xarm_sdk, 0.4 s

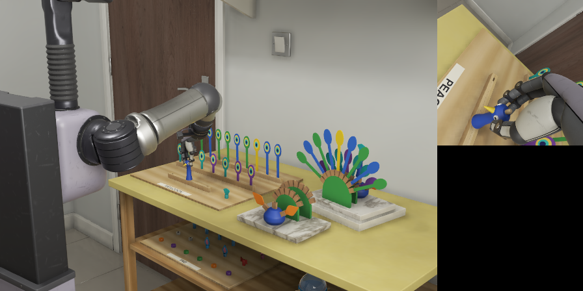R 593 73 88, 1 0 -100, 43 90 0, 17, tips 12 23 105, 21 53 106, 5 52 105, -9 34 53. Base. Camera -810 -1106 660, 77 58 -27, 60 -80 -1
arm.set_servo_cartesian([592.7, 72.9, 88.2, 179.8, 0.7, 154.7])
arm.set_gripper_position(176)
arm.move_thumb(12.3, 23.4, 104.7)
arm.move_index(20.6, 52.9, 105.9)
arm.move_middle(5.0, 52.4, 105.0)
arm.move_ring(-8.5, 34.1, 53.2)
base.move(0.0, 0.0, 0.0)

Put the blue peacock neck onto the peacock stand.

arm.set_servo_cartesian([592.3, 71.1, 106.5, 179.8, 0.7, 154.7])
arm.set_gripper_position(17)
arm.move_thumb(13.9, 37.4, 101.1)
arm.move_index(18.6, 42.9, 102.9)
arm.move_middle(4.6, 47.9, 103.1)
arm.move_ring(-8.5, 34.1, 51.2)
base.move(0.0, 0.1, 0.0)
